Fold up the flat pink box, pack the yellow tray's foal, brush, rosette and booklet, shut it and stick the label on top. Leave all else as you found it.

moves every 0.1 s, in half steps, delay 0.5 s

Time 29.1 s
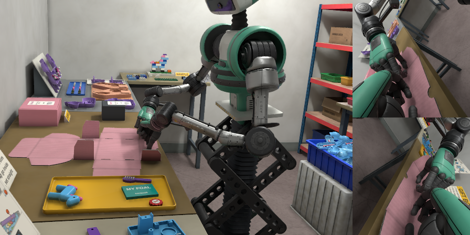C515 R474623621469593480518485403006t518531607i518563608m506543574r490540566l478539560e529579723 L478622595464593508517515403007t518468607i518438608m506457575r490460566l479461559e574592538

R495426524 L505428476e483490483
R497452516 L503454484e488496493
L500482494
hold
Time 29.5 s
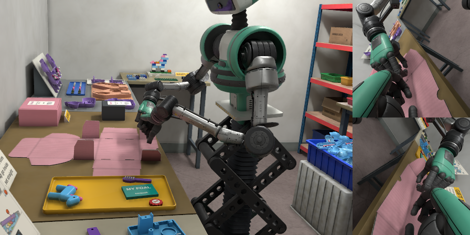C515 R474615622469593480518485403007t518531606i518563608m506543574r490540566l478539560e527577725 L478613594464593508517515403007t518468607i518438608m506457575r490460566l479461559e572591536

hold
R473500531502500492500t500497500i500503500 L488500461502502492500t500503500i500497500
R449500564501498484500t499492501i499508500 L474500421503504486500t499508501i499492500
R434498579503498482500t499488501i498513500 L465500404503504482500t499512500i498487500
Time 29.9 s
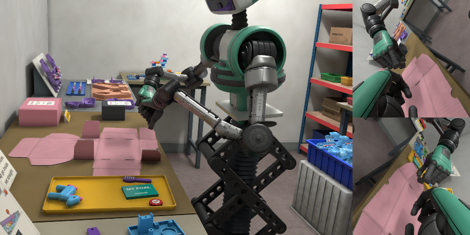C515 R473601626469593480518485403007t518531606i518563608m506543574r490540566l478539560e525571729 L479600590463593508517515403007t518468607i518438608m506457575r490460566l479461559e569589533

R436500579503496482500t498490500 L465502404503502480500t498510501
R436498579503496482500 L465502404503502480500t498507500
R438498579503498482500 L467500403503504482500t499503499
R438500579505498482500t500499500 L468500405501504482500t500501499
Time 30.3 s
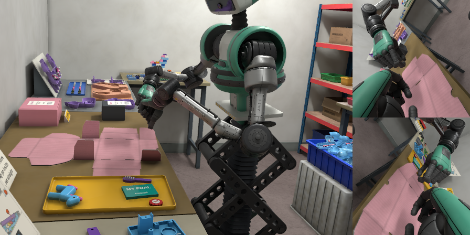C515 R473600627470593480518485403007t518531606i518563608m506543574r490540566l479539560e524570730 L479599590464593508517515403007t518469607i518438608m506457575r490460566l479461559e568589532

R438502579505498482500 L468502405501502482500
R438508577503498480500 L468510405501502482500
R443520571503498482500 L470520411501502484500
R464550546504498490500 L479550443501502488500
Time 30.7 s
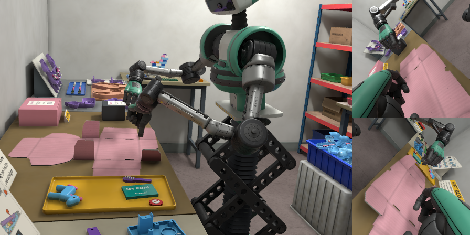C515 R459601645484597481518484403026t516518607i516576608m506543574r490540566l479539560e521566732 L471600567479597512517516403026t516482608i516424608m506457575r490460566l479461559e560584525

R485574521 L493574476
R498558504502500500500 L500558498
hold
hold
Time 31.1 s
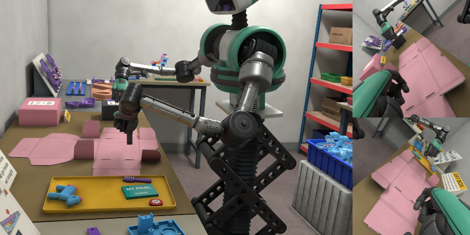C515 R447601660496598483517484403027t516517607i516576608m506543574r490540566l479539560e514564728 L466600550490598515517516403027t516483607i516424608m506457575r490460566l479461559e550577521

L502500500
hold
L500500500
R522502491494504506500t501506500i501495500 L509496524496500506500t501495500i501505500
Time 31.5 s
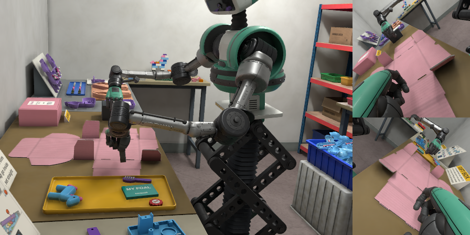C515 R441613668503599484518483403027t516517607i516576608m506543574r490540566l479539560e511567723 L463612540498599516517516403027t516483607i516424608m506457575r490460566l479461559e545576522

R561502475485508517500 L525490563489502519500
R592502462477512525500i501495500 L540484594483502527500i501505500e574534509
R606500455475514529500i500495500 L547480606481502531500t500498500i500505500e575532513
R604504449475512527500i500496500 L547488606481502529500
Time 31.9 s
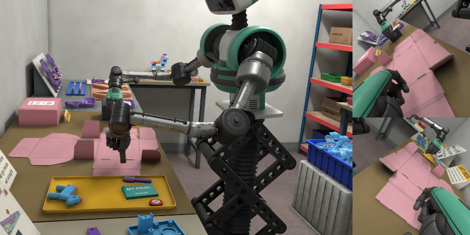C515 R441613668503599484518484403027t516517607i516576608m506543574r490540566l479539560e511567723 L463612540497599516517516403027t516483607i516424608m506457575r490460566l479461559e546576522

R597510439473510525500 L547500602483504529500t500499500i500502500
R575520432477510519500t500499499e574510507 L546526590489504523500t500498500
R547528426480506509500t500502499i500497499m500500499r500500499l500500499e535532482 L543560568495502512500t500499499i500503499m500500499r500500499
R523528433488502503500t500501500i500500499m500501500r500501500e507542470 L532570541t500499500i500500499m500499500r501500500
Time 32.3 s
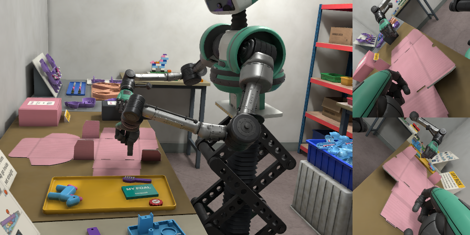C515 R454613662489596473514475404019t517523607i517571608m506543574r490540566l479539560e524568732 L468610553484598507514509401020t517478607i517430608m506457575r490460566l479461559e555580523

R510522449t500501500i500499500m500501500e497534474 L517552517t500499500i500501500
R502512466t501502500i500501500m500500501l501500500e493520482 L504530504t501498500i500499500
R503510472e491514486 L500524500r499500500
R505496470502500500500t500501500r500499500 L500516500i500499500
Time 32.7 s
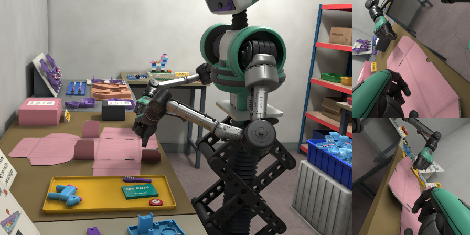C515 R471616648471587460511461408017t517523606i517568608m506543574r490540566l478539560e544566739 L477613573467594496512500401016t516476607i517433608m506457574r490460566l479461559e569585526

R504468466508500500500 L500508500m500501500
R506454460512500501500
R506456456514500501500
R506466450514500501500
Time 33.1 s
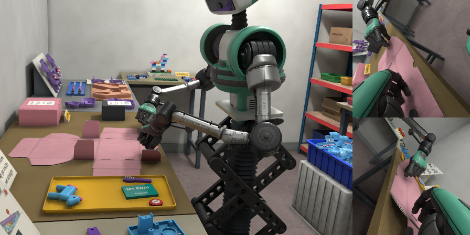C515 R473620638471585457511458410015t517526606i517567607m506544575r490541566l479539559e544573734 L480623576466594496511500401015t517474606i517433607m506456574r491460566l479461559e575587529

R505476444514500501500 Li500499502
R507488440512500501500 Lt500501501
R507498440510500502500
R507516442t500501500 Li499498502
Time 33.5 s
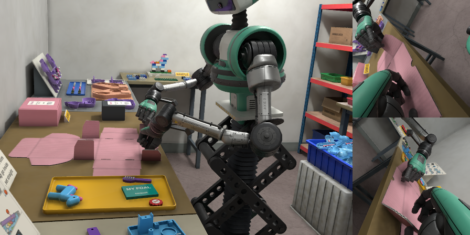C515 R474614631470588462511464407014t517526606i517567607m506544575r490540566l479539559e539573733 L480624576466594496511500401014t517473606i517433607m506457574r490460566l479461559e575587530

R505538446504500500500
R504552460
R503554480
R500546496
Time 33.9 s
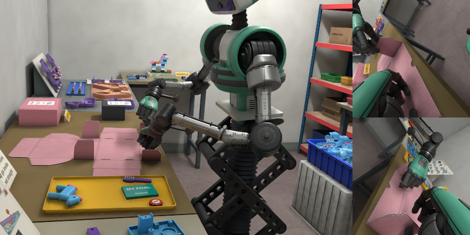C515 R476610619469591471512473404015t517526607i517567607m506544575r490540566l479539559e532578726 L480624576466594496511500401014t517474606i518433607m506457574r490460566l479461559e575587530

R500534502 Lt500501501i499497502
R500522504
Rt501498502
R500514500 Li499497502
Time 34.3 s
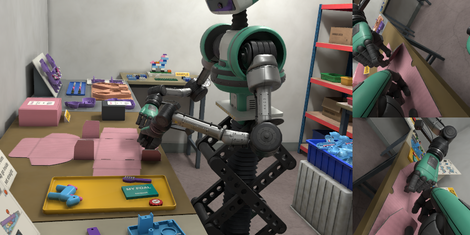C515 R477618609469591474512476404014t517527606i517567607m506544575r490540566l479539559e530585716 L480624576466594496511500401014t517474606i517433607m506457574r490460566l479461559e575587530

Rt503496503
Rt504495504
Rt504494504 L500482494504500500500i499497503
Rt504494505 L499440486512500501500
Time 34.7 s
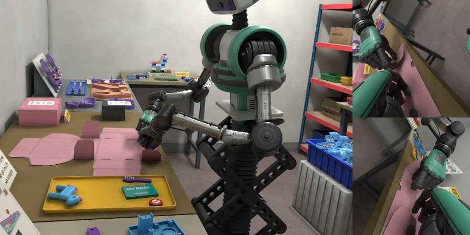C515 R477623610469591473512476404011t515529603i517567607m506544575r490540566l479539559e531585716 L480624576466594496511500401014t517474606i517433607m506457574r490460566l479461559e575587530

L499408474518500501500i500499500e501486480
Rt505494505 L500404458520500501500i500502498e503484480
Rt505493505 L503428436520500501500t500499499e513484479
Rt505493506 L508462410518500501500e525482481
Rt505492506 L510502407516500501500i500501499
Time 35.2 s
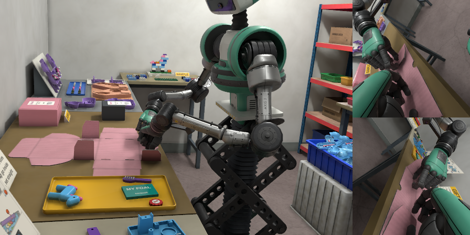C515 R477623610469591474512476404012t516529603i517567607m506544575r490540566l479539559e531585716 L480622576466594498512502401016t517474607i517431610m506457574r490460566l479461559e575587529

L507534430512500501500
Rt505492506 L501550470508500500500
Rt505492506 L496546508
L494524534
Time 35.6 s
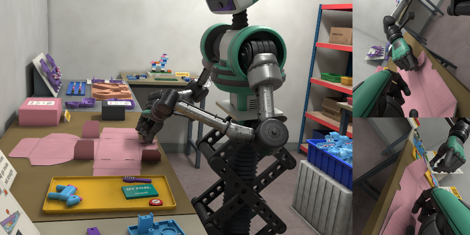C515 R476622609469591474512476404012t516528604i517567607m506544575r490540566l479539559e531585716 L481604566464593512511517402015t517474607i517432608m506457574r490460566l479461559e576584525

Rt505491505 L494494546
L492476552
L493476556
Rt505491505 L491486558
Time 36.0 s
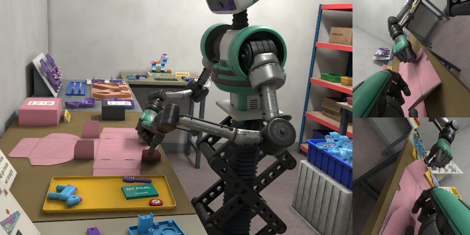C515 R477622609468591474512476404013t517528605i517567607m506544575r490540566l479539559e531585716 L482610554463591519511525404014t517473606i517432608m506457574r490460566l479461559e581583525

Rt505491504 L491498560
L493514558
L493536554
L494550542
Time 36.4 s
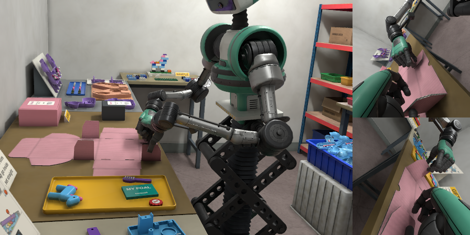C515 R477622609468591474512476404013t517527606i517567607m506544575r490540566l479539559e531585716 L481610565463591519511524404014t517474606i517432608m506457574r490460566l479461559e580584527

L497552522
Rt505491504 L498546506
R500514502 L500536500t501500501
R500494502t505491503 L500502500
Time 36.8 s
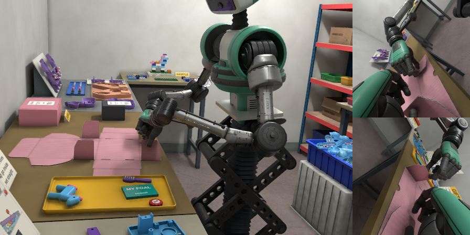C515 R476622609469591474512476404014t517527605i517567607m506544575r490540566l479539559e531585715 L479611577464591519511524404014t517474606i517432608m506457574r490460566l479461559e577587529

R502462502 L498456500t501501501e496500496
R500428506t502495501 L498420494t500502501
R499406516t500500499 L501404484
R497414532504500502500t497506499 L506414466494500498500
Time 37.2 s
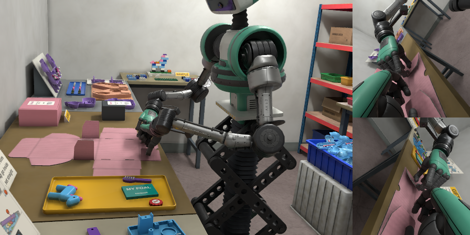C515 R476622609468591474512476404013t517527605i517567607m506544575r490540566l479539559e531585715 L479620581464591519511524404014t517473606i517432608m506457574r490460566l479461559e577589533

R496438548516500503500t496507499 L508440450482500499500t500500499
R495468558528500503500e481474523 L509470442472500497500
R495494562534500502500 L509494440466500496500
R496504550528500503500t499501500 L508506452472500495500
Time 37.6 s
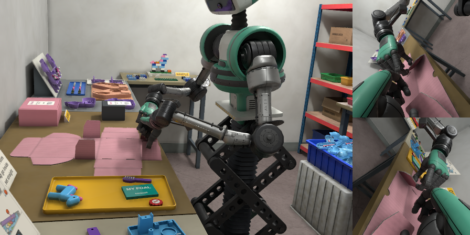C515 R476612610469591474512476404022t522518608i517567607m506544575r490540566l479539559e529584716 L479611580463591519511524404015t518474607i517432608m506457574r490460566l479461559e577589532

R499504526516500501500 L505504476
Rt500501500
hold
L500500500
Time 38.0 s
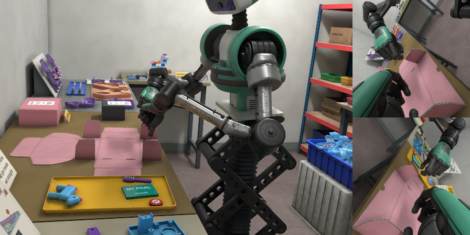C515 R476601619467593483512487402016t518525607i517567607m506544575r490540566l479539559e525578722 L480600571464593508512513402015t518474606i517432608m506457574r490460566l479461559e574583524

hold
R500504498 L500504500
R504522496 L504522504
R508542494 L506542508
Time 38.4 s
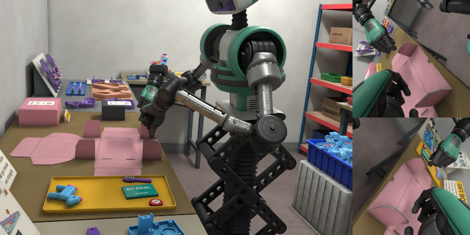C515 R475602627466594496512500401014t517526607i517567607m506544575r490540566l479539559e523576724 L482600564466594496512500401015t518474606i517432608m506457574r490460566l479461559e574580520

R506548496 L506548506
R502540498 L502542502e513510513
R500524500 L500524502e507508512
hold
L500500500
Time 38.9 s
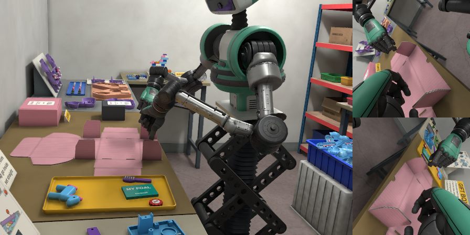C515 R476605626466594496512500401014t517527607i517567607m506544575r490540566l479539559e524576724 L482604565466594496512500401015t518474606i517432608m506457574r490460566l479461559e574580521

hold
Rt500502500i500498501 Lt500498500i501503500
Rt500505500i500496501m500500501 Lt500495500i501505500
Ri500495500
